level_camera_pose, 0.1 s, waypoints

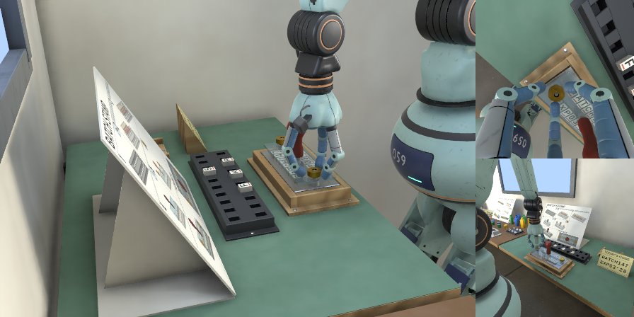R 123 420 956, 0 100 0, -60 0 80, 35, tips 0 -25 146, 22 13 146, -22 13 146. Base. Camera 1307, -2 38 92, 100 5 0
R531605489500600500440500580035t500500500i500500500m500500500 B500500500

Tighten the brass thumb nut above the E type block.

R531605489500600500423500564035
